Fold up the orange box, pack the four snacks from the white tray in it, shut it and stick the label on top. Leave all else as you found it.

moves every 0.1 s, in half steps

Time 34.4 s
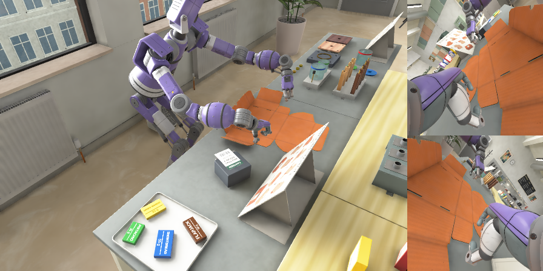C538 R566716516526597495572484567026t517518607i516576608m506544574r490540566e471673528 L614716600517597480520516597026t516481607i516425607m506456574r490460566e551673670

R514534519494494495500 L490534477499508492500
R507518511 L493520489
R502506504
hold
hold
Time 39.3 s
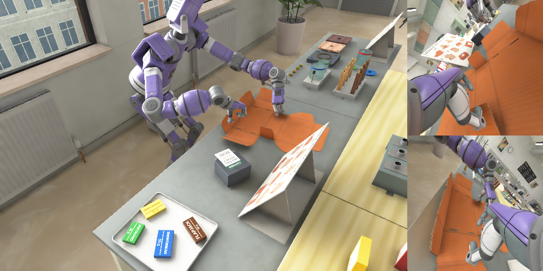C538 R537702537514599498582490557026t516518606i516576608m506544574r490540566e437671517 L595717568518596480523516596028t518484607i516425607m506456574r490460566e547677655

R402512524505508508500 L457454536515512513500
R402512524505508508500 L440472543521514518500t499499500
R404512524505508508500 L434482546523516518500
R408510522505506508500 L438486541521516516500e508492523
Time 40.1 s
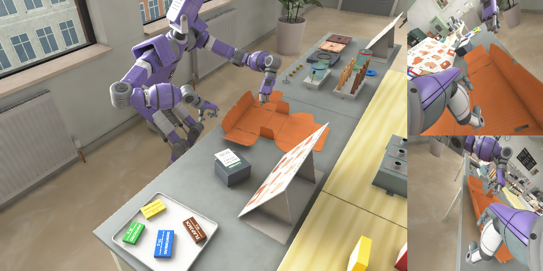C538 R501706546505600502588495548026t516518606i516576608m506544574r490540566e407650516 L576707582500600500537500593026t516481606i516425607m506456574r490460566e550675663

L500500500
hold
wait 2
Lt500501501i500499502m500500501
Lt501505509i500493511m499499512
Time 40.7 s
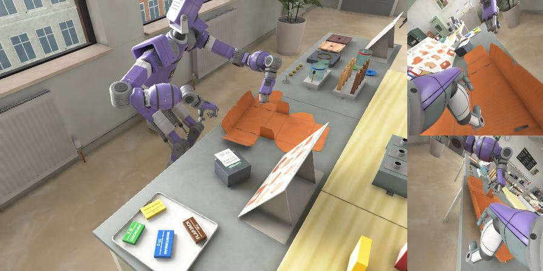C538 R501706546505600502588495548026t516518606i516576608m506544574r490540566e407650516 L576707582500600500537500593026t516481606i516425608m506456574r490460566e550675663

Lt503515516i501481517m498491532
Lt499524516i505474514m499463547
Lt500525508i507479506m501441538
Lt498515501i506492501m502453519
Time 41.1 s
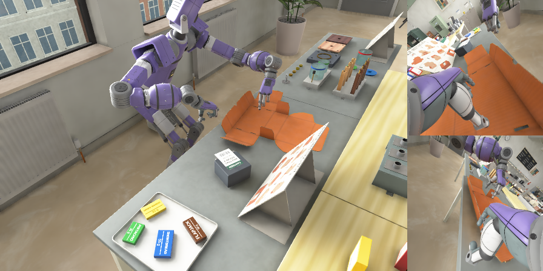C538 R501706546505600502588495548026t516518606i516576608m506544574r490540566e407650516 L576707582500600500537500593079t517505625i520397625m504425623r490460566e550675663

Lt499507498i504497499m502471502
Lm500488499
hold
Li500499500m500497500
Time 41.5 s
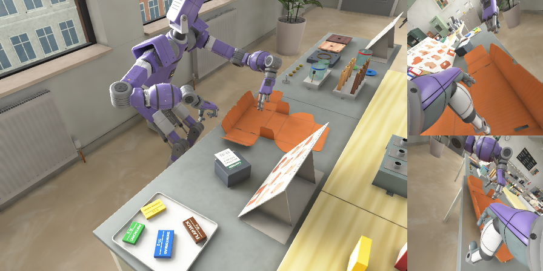C538 R501706546505600502588495548026t516518606i516576608m506544574r490540566e407650516 L576707582500600500537500593096t516511623i524395624m506395625r490460566e550675663

hold
hold
Rt501499503i500502504m500500503
Rt502492512i501511513m499503520
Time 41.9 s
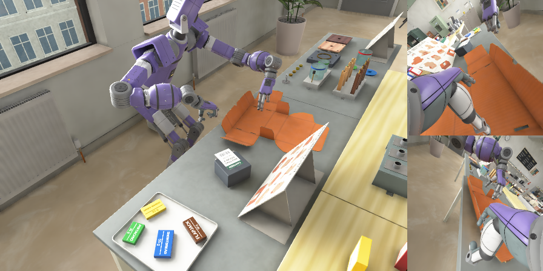C538 R501706546505600502588495548027t516518607i516576609m506544575r490540566e407650516 L576707582500600500537500593096t515512623i524394624m506394625r490460566e550675663

Rt502481517i502522516m499525543
Rt499474513i506523512m500549546
Rt498477505i507515504m501558530
Rt499488500i504505500m501539510
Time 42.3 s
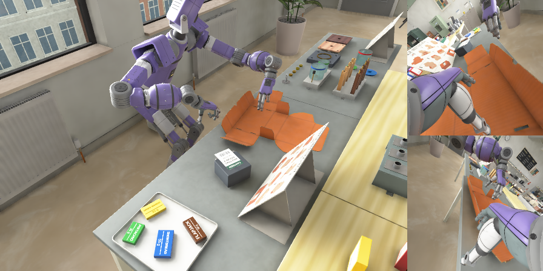C538 R501706546505600502588495548087t517493624i521602625m505587625r490540566e407650516 L576707582500600500537500593096t515512623i524394624m506394625r490460566e550675663

Rt499495499i503503499m501520500
Ri501503499
hold
hold
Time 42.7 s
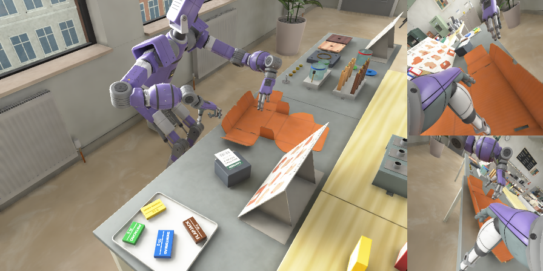C538 R501706546505600502588495548096t516488623i524606624m506606625r490540566e407650516 L576707582500600500537500593096t515512623i524394624m506394625r490460566e550675663

hold
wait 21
R500512498t499503501i500496501m500496500 L494504495
R501526494 L487508491
R501542490 L479512486
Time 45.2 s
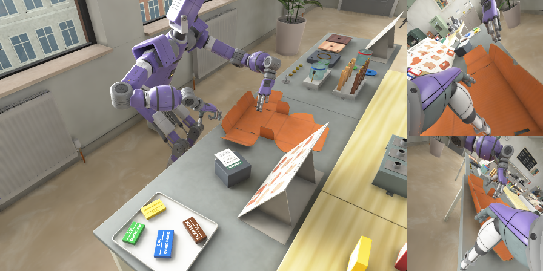C538 R501709545505600502588495548096t515490624i524603625m506604625r490540566e407651516 L575707581500600500537500593096t515512623i524394624m506394625r490460566e550675663

R503550488 L474516482
R503542490 L472518479
R501528494 L474520482
R500514498 L481526486
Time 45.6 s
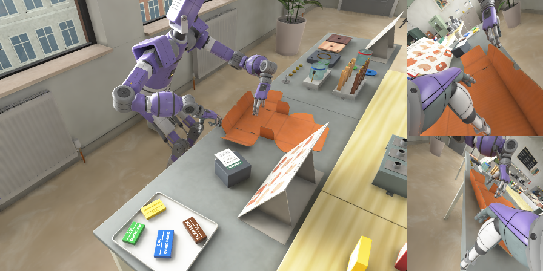C538 R501718543505600503588495548096t515491624i524602625m506603625r490540566e408655516 L568712576500600500537500593096t515512623i524394624m506394625r490460566e548678661

L487532491
L494538495
L498538500
L500536502
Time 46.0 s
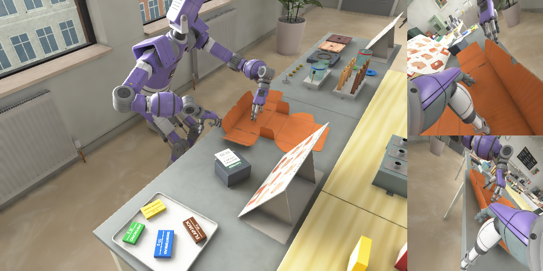C538 R501718543505600502588495548096t515491624i524602625m506603625r490540566e408655516 L567720576499600500537500593096t515512623i524394624m506394625r490460566e546682661

R500500498 L500530500
R505496494 L500524500
R511492489500502500500 L500518500
R524486482500504500500 L500512500
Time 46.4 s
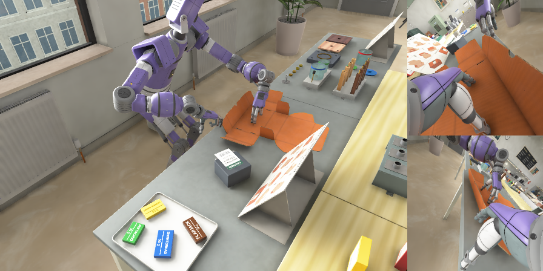C538 R502718542505600502588495547096t515491624i524602625m507602625r490540566e408656516 L567723575500600499537501593096t515512623i524394624m507394625r490460566e545683661

R538480475500508500500 L500512500
R552478476500510500500
R562480483500512500500 Lm499499501
R562484499500514500500
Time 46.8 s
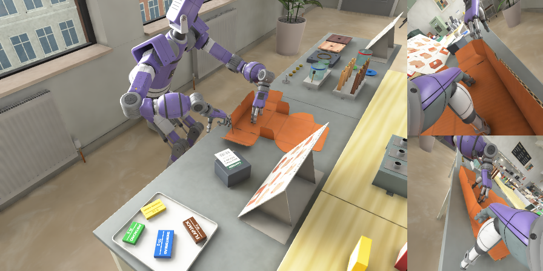C538 R512713538505600502591495541096t515491624i524602625m507601626r490540566e416664516 L567723575500600498537502593096t516512623i524394624m507395625r490460566e544684661

R561490515500514500500e556536501 Lm499498501
R556496529500512500500 Lt499500500
R551498541500512500500m499502499
R538504551500514500500
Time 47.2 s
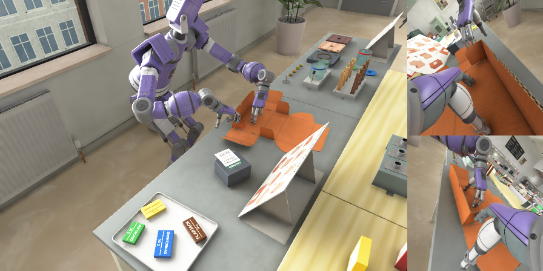C538 R525712545504600502595495531095t515491624i523600626m506602625r490540566e428671517 L567723575499600498537502593096t515512623i524394624m507395625r490460566e544684661

R525508560500514498500i501503500m500501500
R511512563500512498500i501503499 Lt500500499m499497501
R499516562500512500500i501503499m500499500
R493516554500510500500m500499500 Lt500499500m498497501
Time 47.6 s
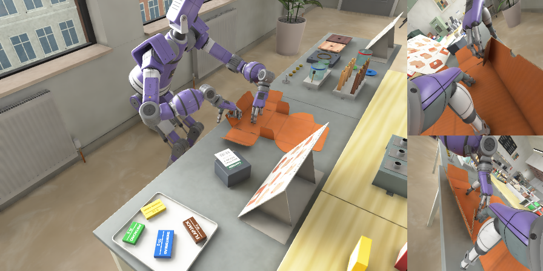C538 R527714558505600501598495521096t515491624i523602625m506603625r490540566e434679520 L567723575499600498537503593096t515512622i524394624m507394625r490460566e544684661

R493512536500506500500i501502500 Lt500500501
R497496508 Lt500499501
R503478484500496500500 L500512500t500500501
R509458467500492500500 Lm498496500
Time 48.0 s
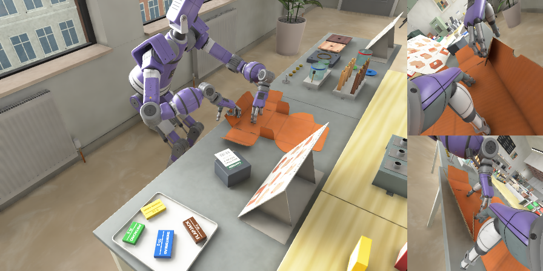C538 R527712559505600501598494521096t515491624i524604625m506602625r490540566e434680521 L567723575499600497537503593096t515512623i524394624m506395626r490460566e544684661

R510446459500490500500i500498500 Lt500501500
R506436456500490500500
R502434458500492502500i500499500
R501446468 Lm499497500
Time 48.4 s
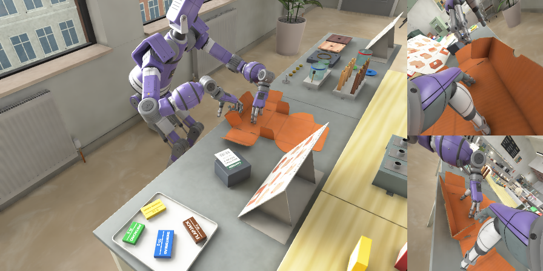C538 R527698550505600501596495528096t515491624i524602625m506602625r490540566e435672517 L567723575499600498537502593096t515512623i524394624m505392625r490460566e544684661

R502462478500496500500
R501480488
Lm500499501
Lm500500501
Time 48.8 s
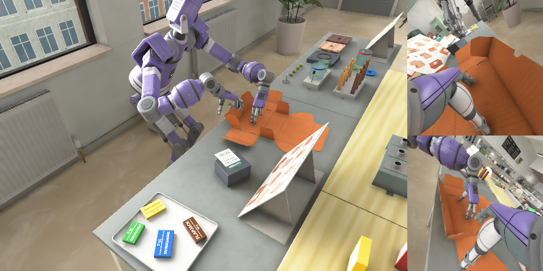C538 R527694548505600501596495529096t515491624i524602625m506602625r490540566e435669516 L567723575499600498537502593096t515512623i524394624m505391625r490460566e544684661

hold
Lm501501500
hold
Lm501502500
R502502498
hold
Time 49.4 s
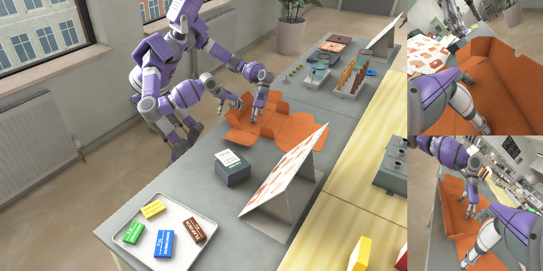C538 R527695548505600501596495529096t515491624i524602625m506602625r490540566e435670516 L567724575500600498537502593096t515512623i524394624m506392624r490460566e544684661

Lm501503502
hold
hold
R510502495500496500500t500506500i500493500m500494500 Lm501504501
R523504490498490500500t500512500i500488500m500488500
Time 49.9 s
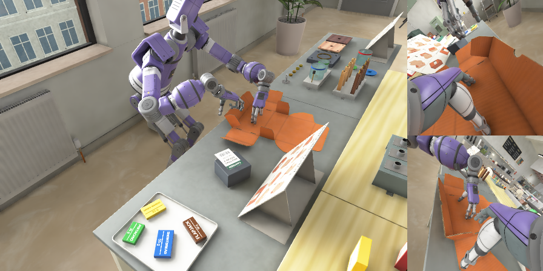C538 R528695547505600501595495530094t515492624i524601625m506601625r490540566e436670516 L567723575500600498537502593096t515512623i524394624m506392625r490460566e544684661

R538504483494482497500t500512500i500488500m500487500
R548506478492478495500t500511500i500488500m500488500 Lm501505501
R554506477492474495500t500512500i500487500m500488500
R556506475492474497500t500514500i500488500m500488500 Lm501505502
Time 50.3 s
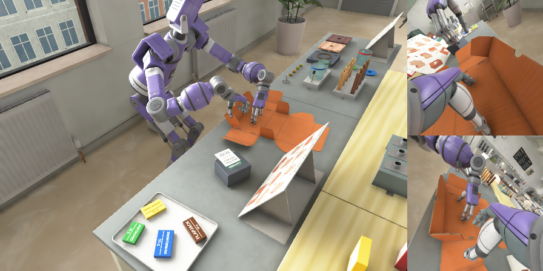C538 R539696542508600497588494547058t515510624i524581625m506583625r490540566e445671517 L567723575500600498537502593096t515513623i524394624m506392625r490460566e544684661

R558506475492474497500t500512500i500489500m500488500
R556508475492474495500t500508500i500495500m500495500 Lm501505502
R556508475492472495500t500502500i500496500m500496500 Lm501506502
R556506475492472495500t500498500i500499500m501500500 Lt500499500
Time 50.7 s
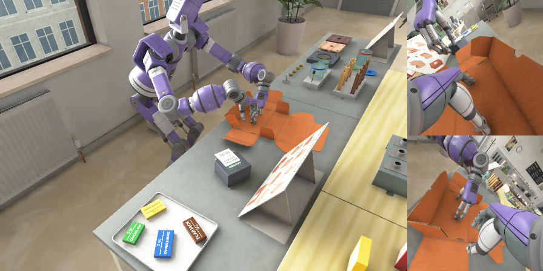C538 R552697537511599494576495564040t515519624i524574625m506574625r490540566e458671520 L567723575500600498536502593096t515513623i524394624m506392625r490460566e544684661

R556506475490474495500t501506499i499495499m500495499r500500499
R556506475490474495500t500502500i500499500m500499500r500500499 Lm501506501
R556508475490474495500t500507499i500497500m500497500
R554508475492474495500t500499501i500502501m500501501r500500501 Lm501507501
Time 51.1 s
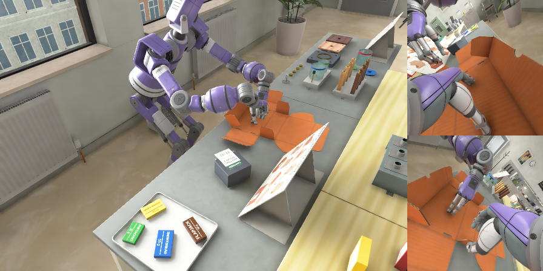C538 R562699532515598491564497577035t515522624i524571625m506572625r490540565e472668525 L567723575500600497537503593096t515512623i524394624m506393625r490460566e544684661

R552510474492474497500t500499500r500500501
R546516478492478497500i500502500
R531526485494486497500
R517536491496492498500
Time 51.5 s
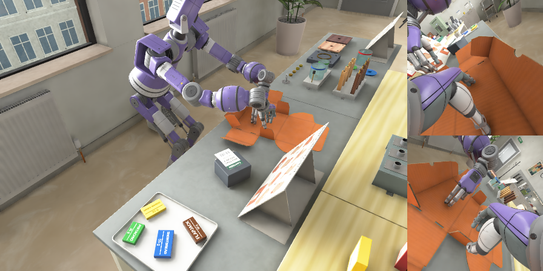C538 R572703528519598490550500587037t515521624i524573625m506573626r490540566e485662533 L567723575500600497537502593096t515512623i524394624m506393625r490460566e544684661

R508536495 Lt499499500
R504528498 Lm501508502
R500514498
hold
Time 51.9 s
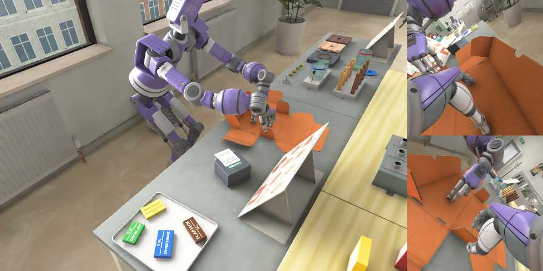C538 R573708527520597489549500587037t515521624i524573625m506573626r490540566e487663535 L567723575500600497537503593096t515512622i524394624m506393625r490460566e544684661

hold
Lt500501499
Rt500503500i500497500m500497500 Lt500503498
R502504500t500505500i500495500m500494500 Lt500504498
R502508500i500495500 L500514504t500501501
R500512500t500504500i500495500m500494500 L500516504t500498502m501508501
